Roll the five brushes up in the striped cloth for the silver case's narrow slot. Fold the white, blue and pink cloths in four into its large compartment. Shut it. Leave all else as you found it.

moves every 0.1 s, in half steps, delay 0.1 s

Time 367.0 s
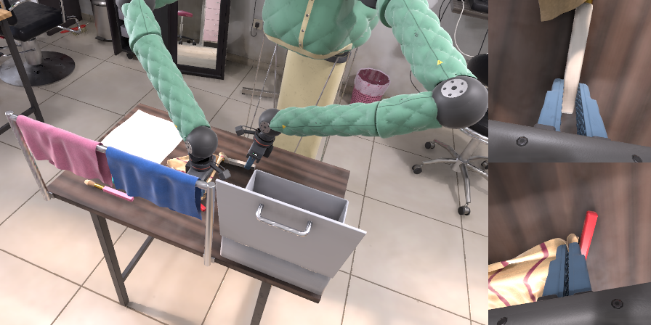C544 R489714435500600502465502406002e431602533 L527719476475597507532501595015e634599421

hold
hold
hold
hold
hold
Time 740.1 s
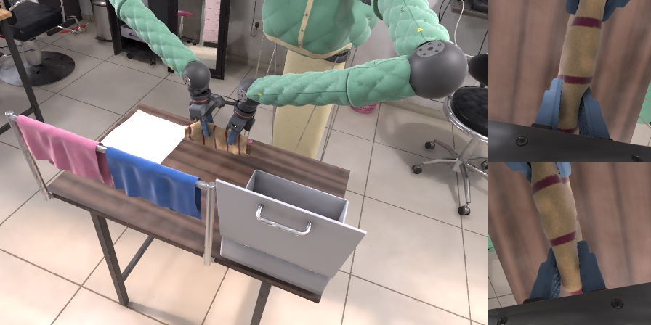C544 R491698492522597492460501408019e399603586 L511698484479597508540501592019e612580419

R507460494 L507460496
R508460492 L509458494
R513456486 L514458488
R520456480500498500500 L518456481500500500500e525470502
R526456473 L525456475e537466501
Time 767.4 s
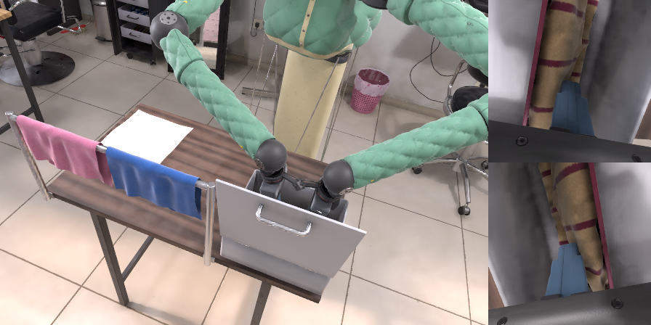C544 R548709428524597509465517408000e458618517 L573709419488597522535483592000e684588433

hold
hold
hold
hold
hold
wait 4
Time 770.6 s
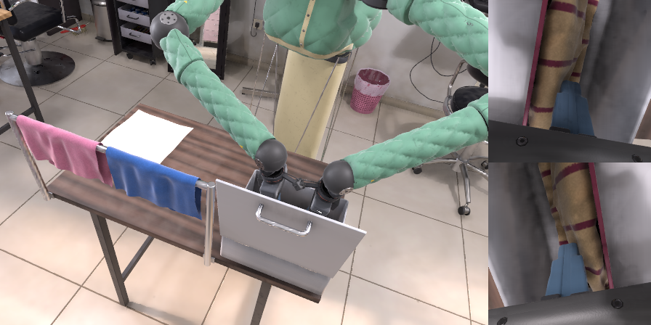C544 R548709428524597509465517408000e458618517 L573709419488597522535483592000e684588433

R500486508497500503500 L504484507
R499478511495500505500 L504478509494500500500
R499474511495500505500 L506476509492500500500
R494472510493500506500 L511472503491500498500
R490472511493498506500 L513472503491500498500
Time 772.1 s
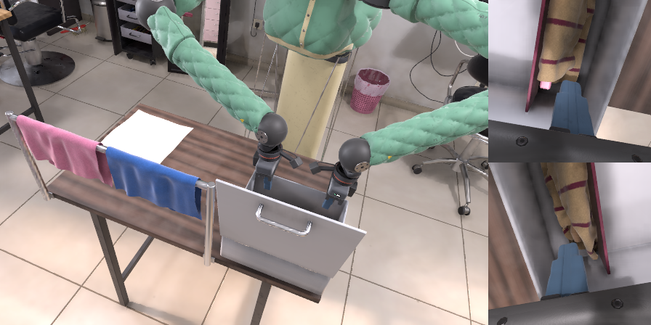C544 R539698432510599496465500407000e448604519 L582698417490599504535500594000e696583440

L500496502
hold
hold
hold
R499498502499500502522 L500496500498500499500
R497498503 L501498496495500497500
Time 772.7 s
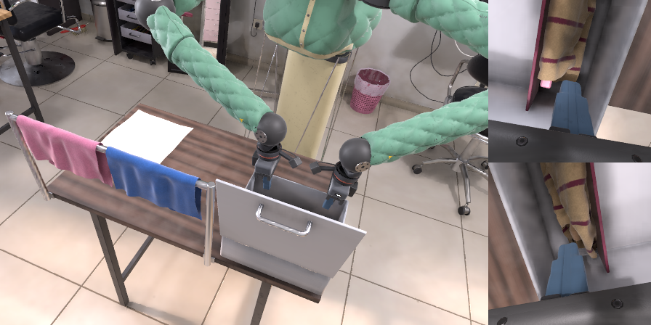C544 R539698432510599496464500407000e448604520 L583698417490599503535500594000e697583441

R494500501497500505500 L502500491493500496500
R490500501496500507500 L503500489493500496500
R490500502496500507500 L505502488491500496500
R490500502496500507500 L505504488490500494500
R492500502496502507500 L503506489490500494500
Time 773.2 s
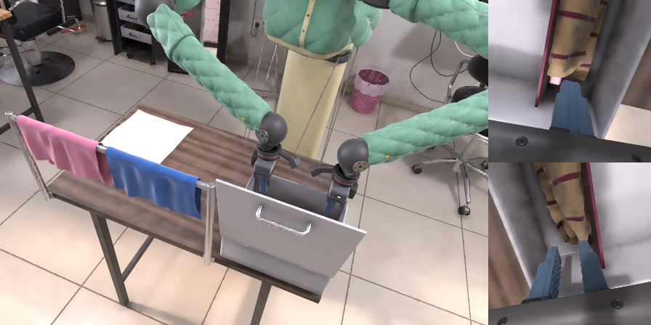C544 R537699432505600493465495407022e448602519 L583699414493600498535505594000e696583440

R490500501496502507500 L501506489491500496500
R490502501496500507500 L499514490
R490500501496500507500 L500522492498500499500
R490500501496500507500 L499524494
R492498502495500505500 L499520496
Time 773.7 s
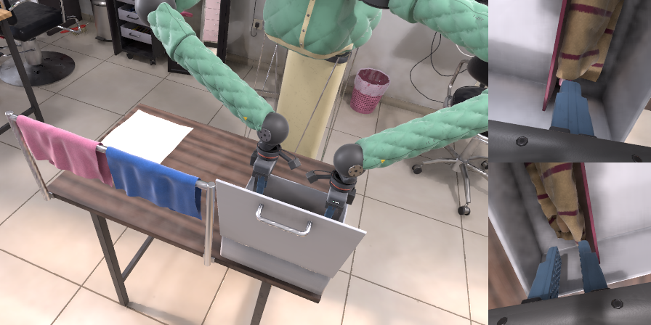C544 R535700431498599489464489407022e448601518 L584704410497600492535509593000e693584438

R494498501 L500514498
R497498503499500502500 L500508500
R499498502499500502500
L499500502
hold
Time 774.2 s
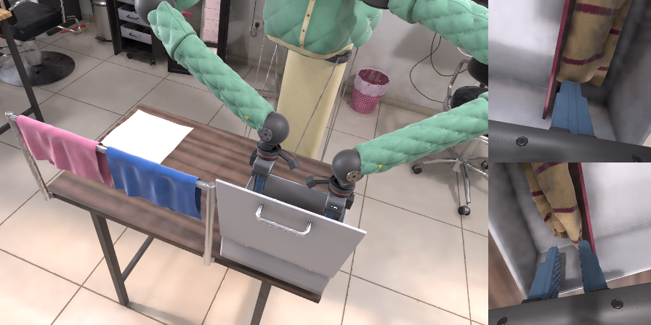C544 R534700431495599487465486407022e448600518 L584707409497600492535509593000e691585437

hold
hold
hold
hold
hold
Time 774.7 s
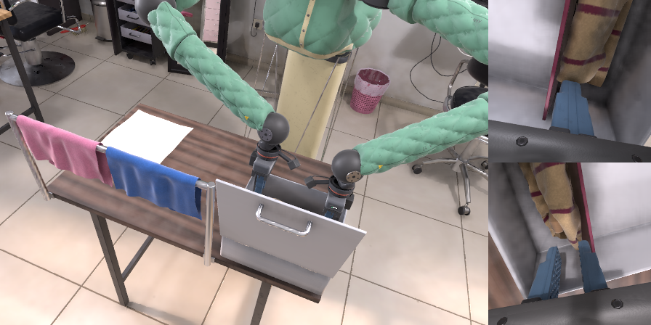C544 R534700431495599487465486407022e448600518 L583707409497600492535509593000e691586437

hold
hold
hold
hold
hold
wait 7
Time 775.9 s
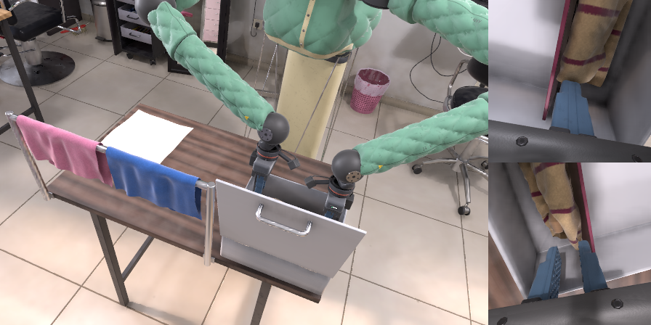C544 R534700431495599487465486407022e448600518 L583707409497600492535509593000e691586437

hold
hold
hold
hold
hold
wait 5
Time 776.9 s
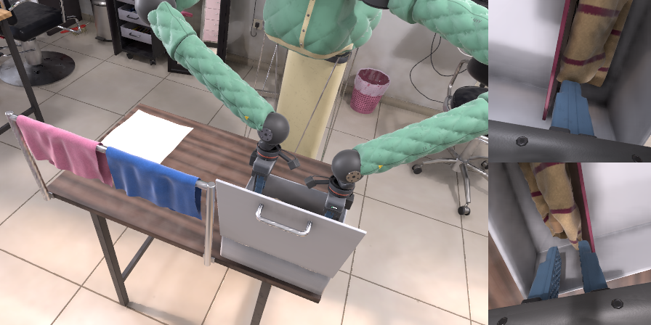C544 R534700431495599487465486407022e448600518 L583707409497600492535509593000e691586437

hold
hold
hold
hold
hold
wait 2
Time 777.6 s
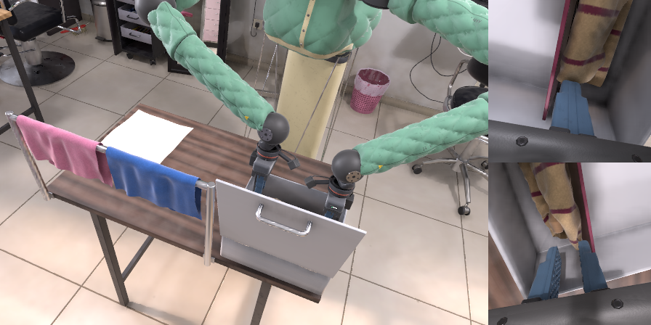C544 R534700431495599487465486407022e448600518 L583707409497600492535509593000e691586437

hold
hold
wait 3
L500500502
L500504502498500500500
L499504502
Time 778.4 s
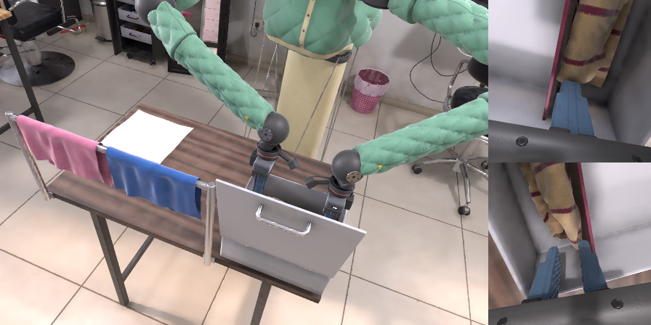C544 R534700431495599487465486407022e448600518 L584707409497600492535509593000e691586437

L499504502496500501500
L499504502
L500504502
L500502502498500500500
L500502502
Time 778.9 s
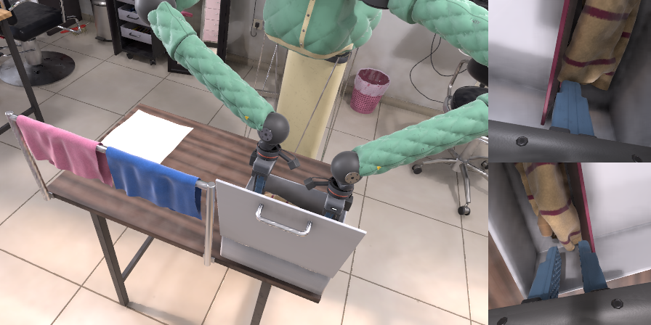C544 R534700431495599487465486407022e448600518 L583709409496599490535511593000e691586437

L499502502498500500500
hold
hold
hold
hold
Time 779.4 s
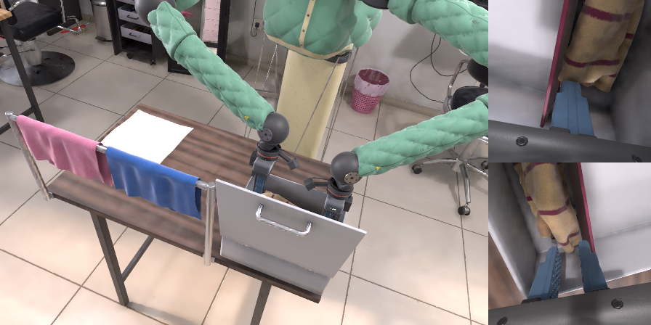C544 R534700431495599487465486407022e448600518 L583710409496599489535512593000e690587437

hold
hold
hold
hold
hold
hold
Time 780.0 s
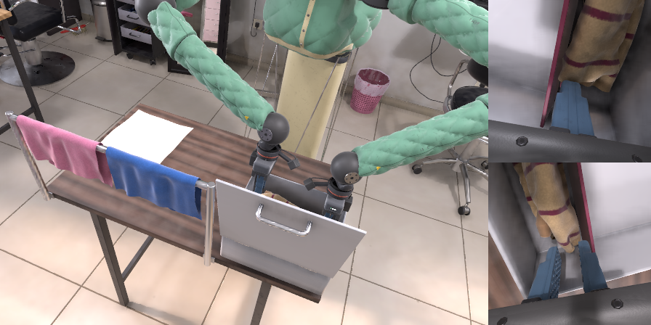C544 R534700431495599487465486407022e448600518 L583710409496599489535512593000e690587437

hold
hold
hold
hold
hold
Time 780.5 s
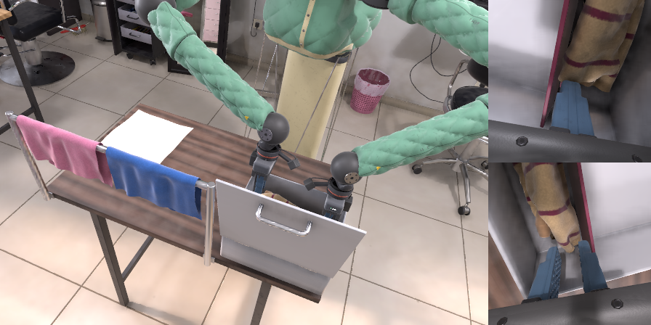C544 R534700431495599487465486407022e448600518 L583710409496599489535512593000e690587437

hold
hold
hold
hold
hold
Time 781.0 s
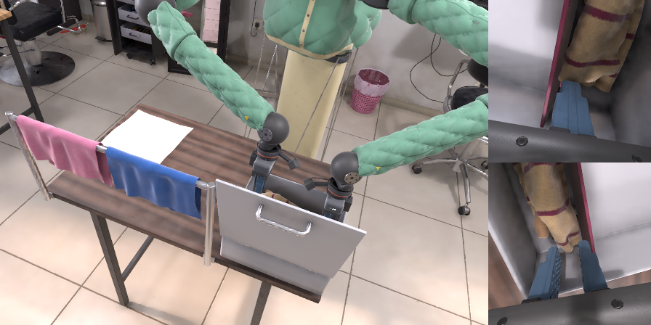C544 R534700431495599487465486407022e448600518 L583710409496599489535512593000e690587437

hold
hold
hold
hold
hold
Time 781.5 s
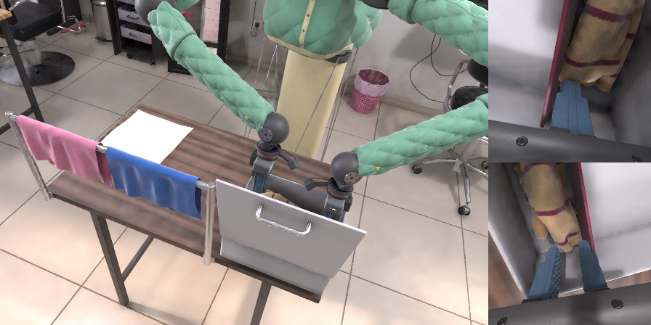C544 R534700431495599487465486407022e448600518 L583710409496599489535512593000e690587437

hold
hold
hold
hold
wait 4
R505492505503500497478
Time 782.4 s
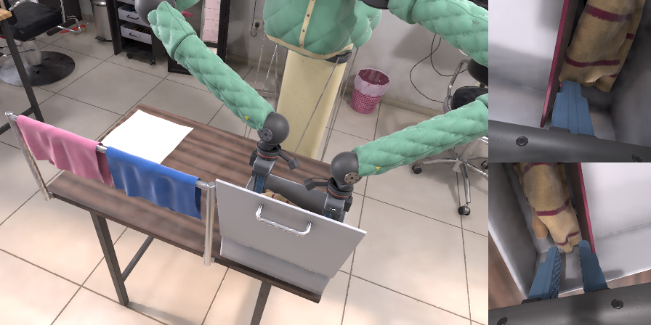C544 R534700431495599487465486407022e448600518 L583710409496599489535512593000e690587437

R512484507507500494500
R521480509508500492500
R527478510512500489500
R532484511514500488500e520514489
R532490511514500488500 Le485496491
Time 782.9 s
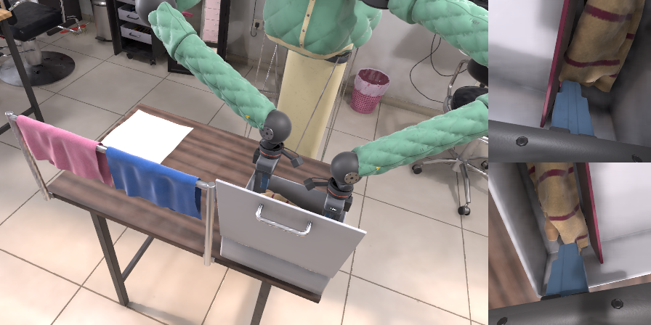C544 R538697432501600493464494407000e449601518 L583710409496599489535512593000e690587437

R535496510513500486500 L500496502
R537502507515500486500
R535508508515500486500
R533510508513500486500
R525522510512502489500
